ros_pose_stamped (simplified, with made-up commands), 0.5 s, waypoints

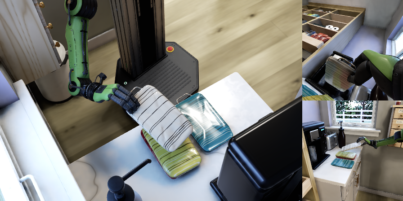R 496 -516 1073, 91 25 -33, 32 9 94, 12, tips 16 31 124, 21 59 125, 4 58 126, -13 56 121. Camera 1041 -864 2149, -41 32 -85, 67 74 -5
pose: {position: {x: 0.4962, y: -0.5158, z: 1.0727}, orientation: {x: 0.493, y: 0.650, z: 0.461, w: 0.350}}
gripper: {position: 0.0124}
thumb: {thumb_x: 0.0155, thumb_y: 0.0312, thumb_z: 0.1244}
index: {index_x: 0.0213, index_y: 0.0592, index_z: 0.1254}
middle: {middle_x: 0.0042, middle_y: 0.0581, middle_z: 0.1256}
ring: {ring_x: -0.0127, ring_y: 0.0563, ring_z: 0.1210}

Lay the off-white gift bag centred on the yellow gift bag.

pose: {position: {x: 0.4983, y: -0.5200, z: 1.0089}, orientation: {x: 0.555, y: 0.619, z: 0.416, w: 0.368}}
gripper: {position: 0.0005}
thumb: {thumb_x: 0.0145, thumb_y: 0.0462, thumb_z: 0.1204}
index: {index_x: 0.0203, index_y: 0.0502, index_z: 0.1224}
middle: {middle_x: 0.0042, middle_y: 0.0541, middle_z: 0.1236}
ring: {ring_x: -0.0120, ring_y: 0.0536, ring_z: 0.1205}
